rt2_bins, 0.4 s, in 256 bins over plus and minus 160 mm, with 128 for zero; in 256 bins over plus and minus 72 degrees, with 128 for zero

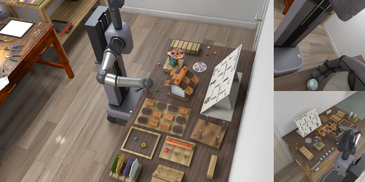R 353 -307 14, 0 0 -100, -49 87 0, 28, tips 13 19 104, 20 59 106, 5 59 106, -8 34 55. Base. Camera 938 -1414 1527, -33 55 -77, 92 37 -13

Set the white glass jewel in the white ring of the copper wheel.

0 128 128 128 128 128 128 202 129 131 128 128 123 128 128 123 128 128 128 128 128 128 128
